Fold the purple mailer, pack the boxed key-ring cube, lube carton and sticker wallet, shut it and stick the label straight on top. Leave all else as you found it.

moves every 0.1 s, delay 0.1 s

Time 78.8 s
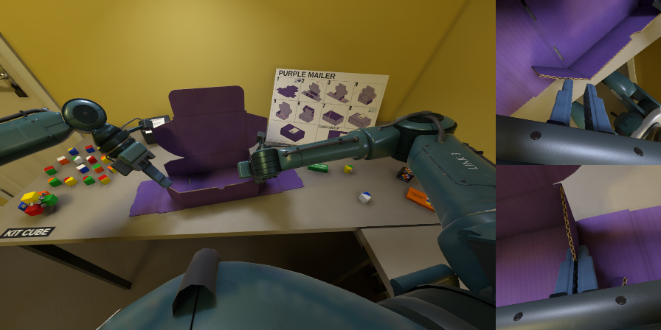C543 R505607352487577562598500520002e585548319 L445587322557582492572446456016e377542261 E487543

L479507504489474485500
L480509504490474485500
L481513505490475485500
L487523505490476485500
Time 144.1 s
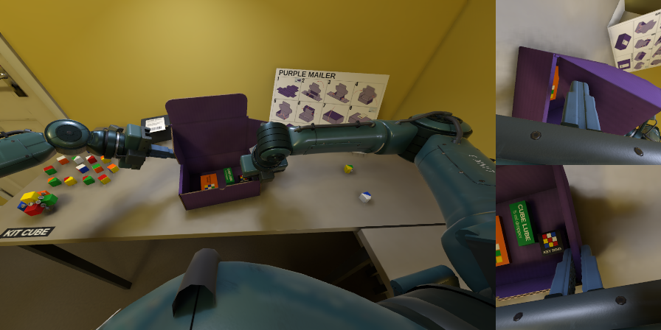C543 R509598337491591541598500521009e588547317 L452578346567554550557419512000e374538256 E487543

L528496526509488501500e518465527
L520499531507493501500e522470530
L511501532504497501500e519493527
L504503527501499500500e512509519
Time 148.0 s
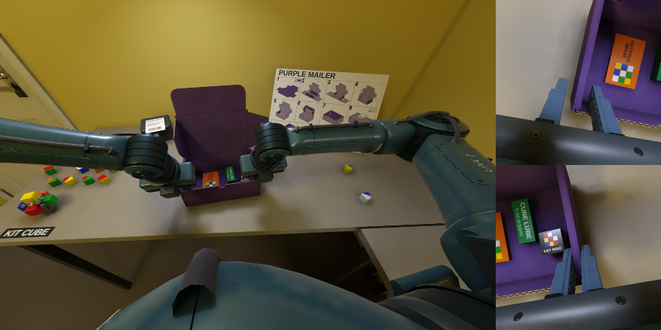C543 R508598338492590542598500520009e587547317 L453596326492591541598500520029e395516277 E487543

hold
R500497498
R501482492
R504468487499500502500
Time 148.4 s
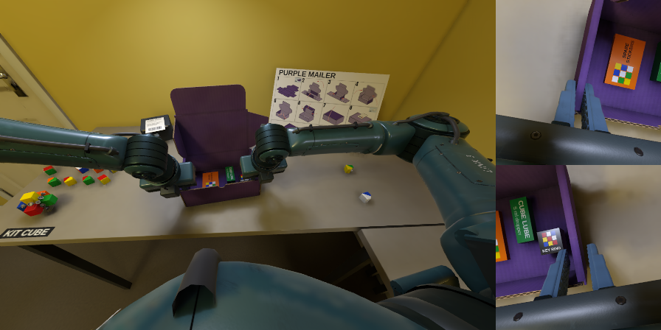C543 R509598337492591541598500520024e588546317 L453596326492591541598500520009e395516277 E487543

R512468493494499509500 L500502500
R519477504488497516500 L500505500
R524485514484496521500 L500505500
R524490519483496524500
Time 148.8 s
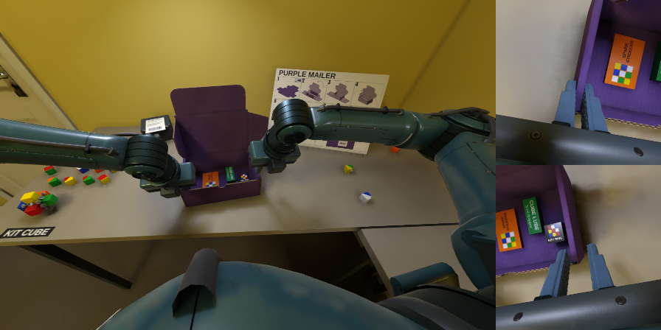C543 R514586336477592531596517522024e603544308 L453596326492591541598500519009e395516277 E487543

R523493521483496525500
R522493522483496525500
R518493523484494524500
R513495525484493524500
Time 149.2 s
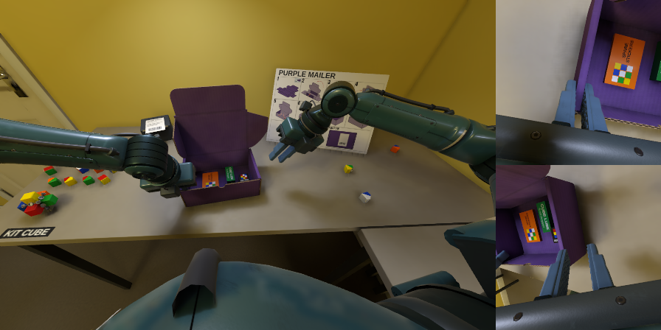C543 R524582345444583507582554518024e614548297 L453596326492591542598500520009e395516277 E487543

R509497526484491524500e492511507
R507498525486491523500e485513514
R504498517492494515500
R501499507497498506500
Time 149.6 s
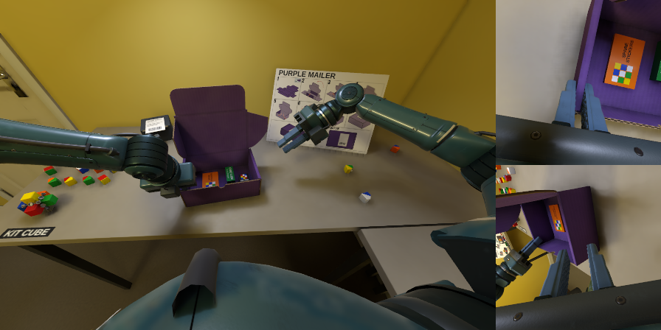C543 R528581355421559485558580512024e610553301 L453596326492591541598500520009e395516277 E487543

R500499501
hold
hold
hold
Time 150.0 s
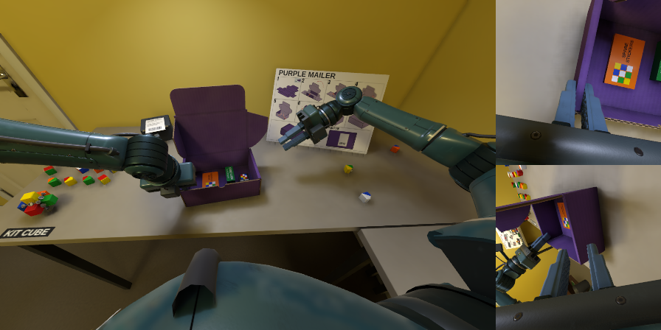C543 R528581356420558484557582512024e610553301 L453596326492591541598500520009e395516277 E487543

hold
R500501501
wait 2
R499501500
hold
R498500510500500500476
R495499527
R491499538
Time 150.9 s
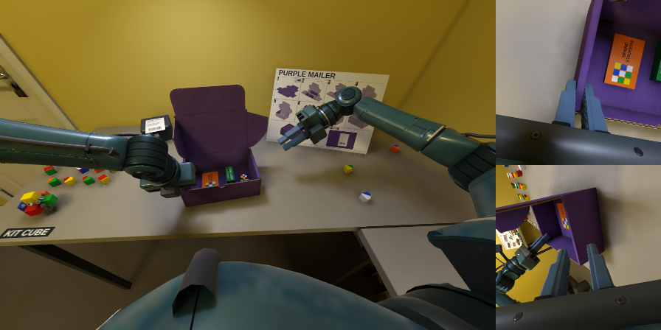C543 R528581359420558484556582512015e606553304 L453596326492591541598500520009e395516277 E487543

R488500541
R484501535
R478501525
R472501512
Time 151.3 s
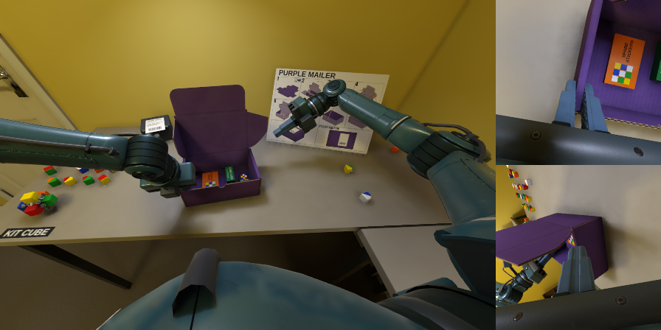C543 R522581374420557483556582511000e592554314 L453596326492591541598500520009e395516277 E487543

R469500501
R477501489e502500499
R491502475501502500500e523502488
R501502468503505500500e539502477
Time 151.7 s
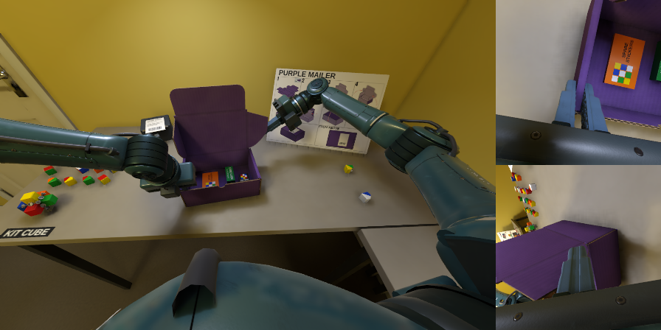C543 R512581372420558484557582512000e592554314 L454596326492591541598499520009e395516277 E487543

R500503466506508501500e542502472
R491502469508512502500
R480498475510514502500
R470496484511516502500
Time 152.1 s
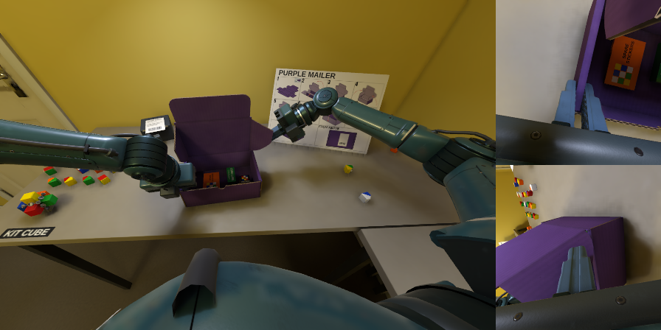C543 R510582360418558501557581511000e607554304 L454596326493590542598499518009e394516277 E487543

R463494494511516503500
R463494504510515504500
R464496514509512503500
R468499521507508502500
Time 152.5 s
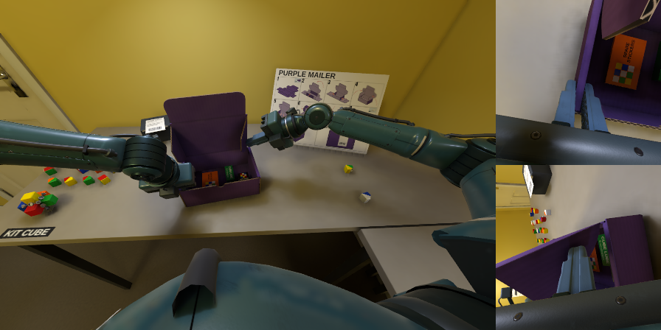C543 R497579359420552528557582510000e604552306 L453597326492591542598499521009e394516277 E487543

R476502526e475502518
R485503523e481501513
R493502514e490499507
hold
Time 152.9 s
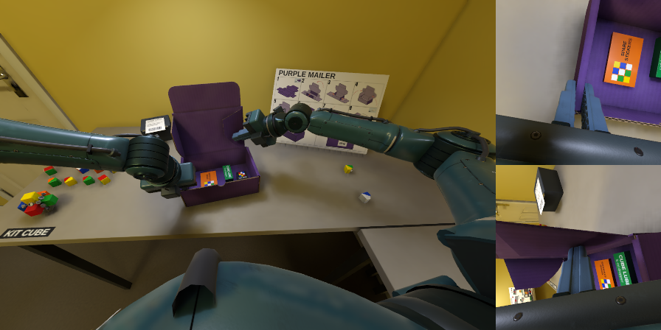C543 R489580367421550534556582511000e597553311 L453597326491590542598500522009e395516277 E487543

hold
hold
hold
R512499484499499500540
R524498469498497499540
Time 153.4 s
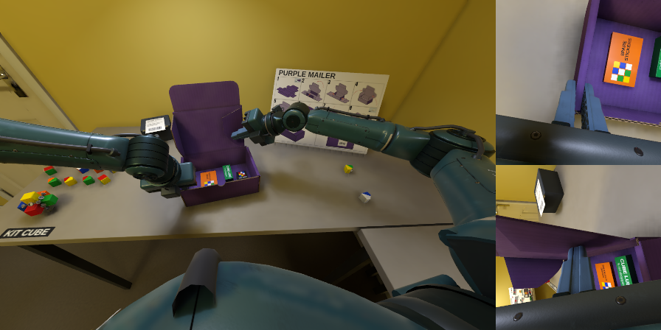C543 R490580365420550534556582511001e599552310 L453596326491590542598500521009e395516277 E487543

R534500471494492498540e529502477
R537503483491487497540e522506480
R539497491495483494540
R538485496505481489540
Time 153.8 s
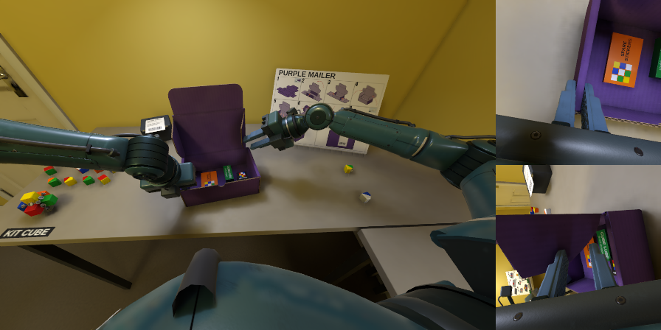C543 R505579356419556517558580514037e609553302 L453597326491590542598500521009e395516277 E487543

R535475500514480484539
R532471502519480482500
R527471504520480482500
R522471506520480482500
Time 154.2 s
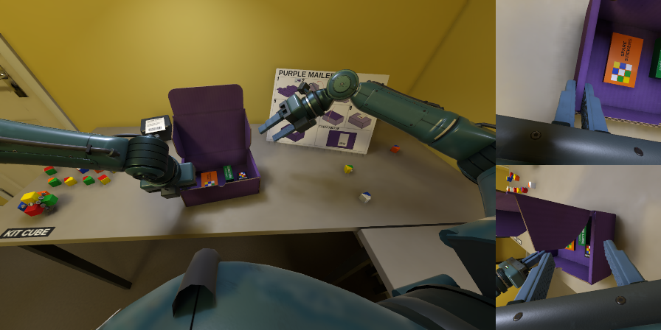C543 R519567357432573511566554553076e610546302 L453597326491590542598500520009e395516277 E487543

R513471508518480481500
R504472512517479481500
R495473515515478481500
R491473517514478481500e466473523
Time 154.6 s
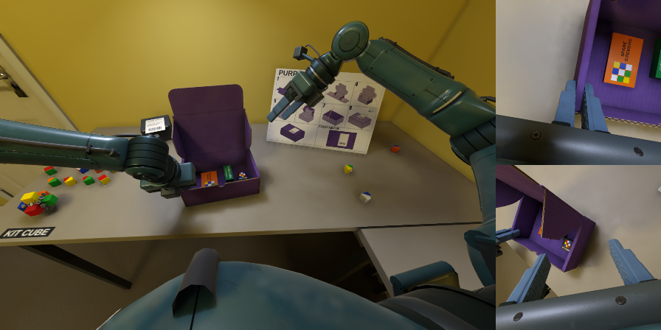C543 R521557361448584511557525579076e601539309 L453597326491590542598500521009e395516277 E487543

R488473518514478480500e461468522
R487472518514478480500e461466517
R487472518514478480500e461467513
R488472519514478481500
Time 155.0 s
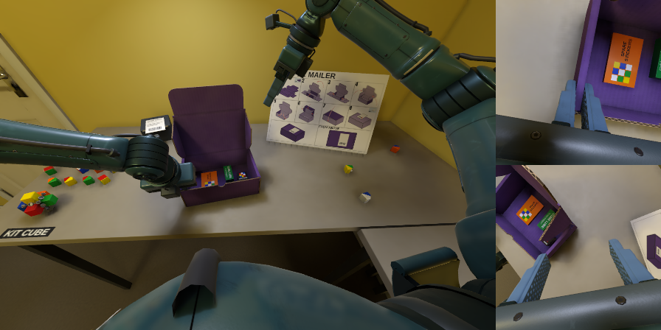C543 R516545369469594516531494595076e585525317 L453597326491590542598500521009e395516277 E487543

R488472520514477480500
R488472520514477480500
R480473517513479482500
R468478512512482485500
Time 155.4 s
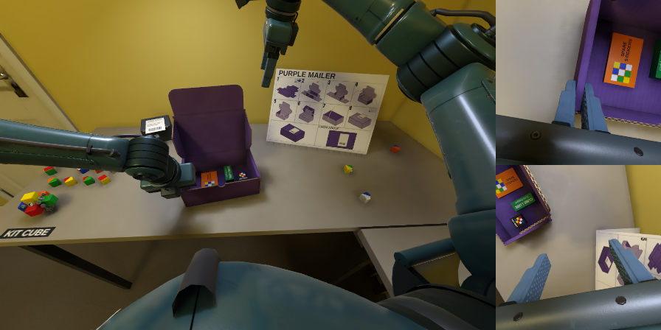C543 R510534376488595527495472596076e568514319 L453597326491590542598500521009e395516277 E487543

R456488504509488489500
R448498496
R457504494501499499500
R477503496
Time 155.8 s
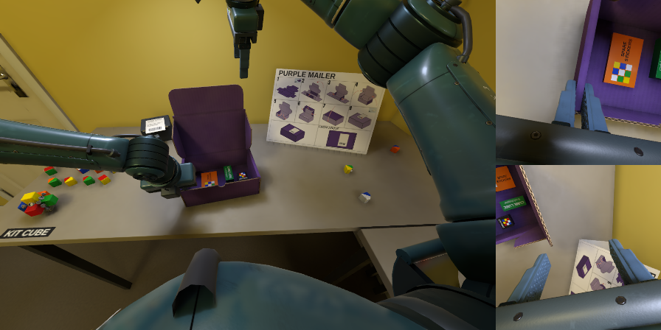C543 R491531376494594533481466592076e550510318 L453597326492590542598500521009e395516277 E487543

R495501499500500500500
hold
hold
R497506507500499500500
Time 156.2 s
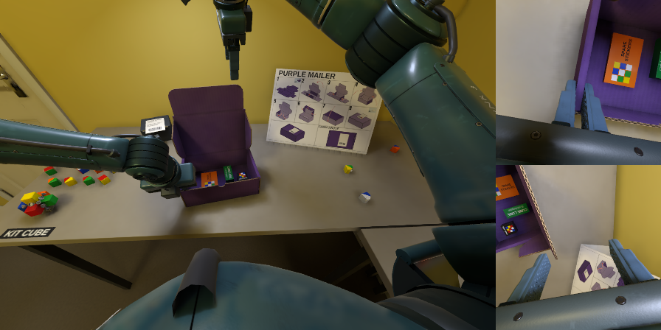C543 R490531375494594533481466592076e549510318 L453597326491590542598500521009e395516277 E487543

R495512512500498500500
R495515510500498500500e497504501
R498512504
R501507496
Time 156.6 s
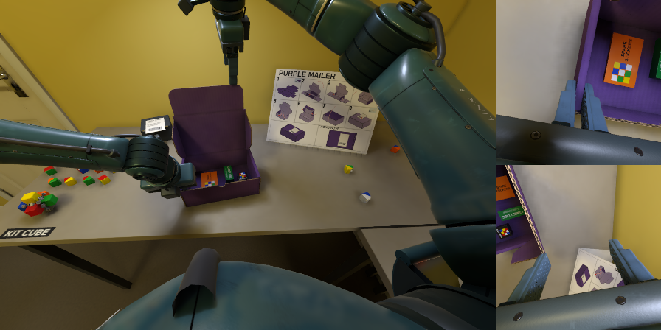C543 R488536379493594533479466592076e548512319 L453597326491590542598500520009e395516277 E487543

R503506490
R503506488
R503506487
R503508487
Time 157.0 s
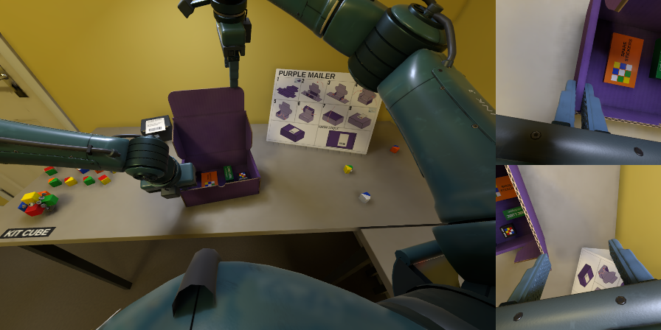C543 R490536374493594533479466592075e552512319 L453597327491590542598500521009e395516277 E487543

R504509486
R504510486
R504511486
R504512486
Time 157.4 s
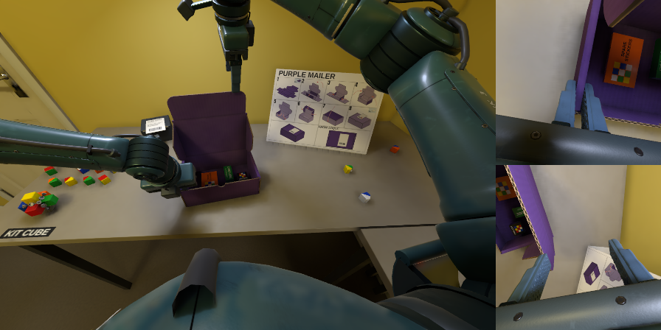C543 R491537367493594533479466592075e558513320 L453597327491590542598500521009e395516277 E487543

R504513486
R504518484499500499500
R505522482
R505526481498500499500e516509501
